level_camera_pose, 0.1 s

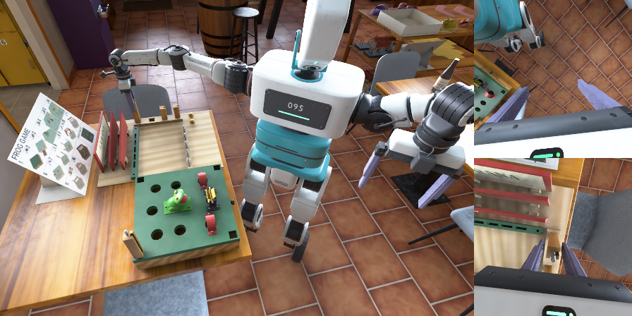R -514 813 1120, 0 100 0, -23 0 97, 45. L 395 521 384, 0 100 0, 91 0 -42, 128. Base. Camera 939, 2 73 69, 100 -2 0
R372703530500600500477500597045 L599630346500600500591500458128 B500500500

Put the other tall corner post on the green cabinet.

R371703530500600500477500597005
